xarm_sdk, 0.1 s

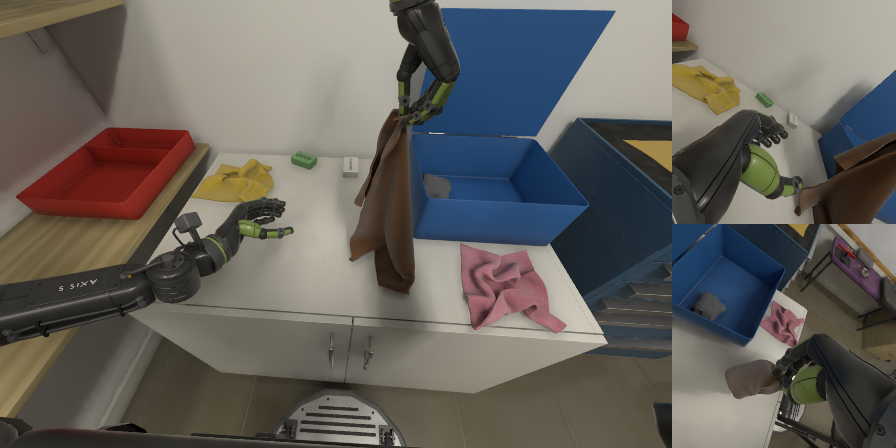R 516 -88 384, 6 28 -96, -18 -94 -28, 0, tips 13 46 122, 26 54 125, 4 58 126, -12 51 122, -28 52 110. L 462 137 174, 38 -88 -29, -92 -40 -1, 59, tips 15 -10 124, 21 -84 126, 4 -84 126, -13 -85 122, -28 -87 109. Base. Head 3 49. Camera 101 6 574, 66 3 -75, 5 -100 0
right.set_servo_cartesian([516.4, -87.7, 383.9, -163.6, -0.3, -11.0])
right.set_gripper_position(0)
right.move_thumb(13.1, 45.9, 121.8)
right.move_index(25.6, 54.2, 125.1)
right.move_middle(3.8, 57.8, 125.7)
right.move_ring(-12.3, 50.6, 121.7)
right.move_little(-27.9, 52.2, 109.6)
left.set_servo_cartesian([461.9, 137.2, 174.2, -178.8, -73.0, -67.6])
left.set_gripper_position(524)
left.move_thumb(15.0, -9.7, 124.4)
left.move_index(21.3, -84.0, 125.9)
left.move_middle(3.9, -83.8, 125.6)
left.move_ring(-12.6, -84.8, 121.8)
left.move_little(-27.7, -86.7, 109.2)
base.move(0.0, 0.0, 0.0)
head.move(2.8, 48.7)

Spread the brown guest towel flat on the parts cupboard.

right.set_servo_cartesian([516.0, -87.6, 384.2, -163.6, -0.3, -11.0])
right.move_thumb(19.2, 72.4, 107.3)
right.move_index(20.1, 38.7, 117.4)
right.move_middle(4.6, 47.0, 120.4)
left.set_servo_cartesian([461.9, 137.3, 174.2, -178.7, -73.0, -67.6])
left.set_gripper_position(523)
left.move_thumb(15.0, -9.4, 124.3)
left.move_index(21.2, -84.2, 125.9)
left.move_middle(3.9, -83.4, 125.6)
left.move_ring(-12.6, -85.0, 121.8)
left.move_little(-27.5, -86.0, 109.3)
base.move(0.0, -0.1, 0.0)
head.move(2.7, 48.7)
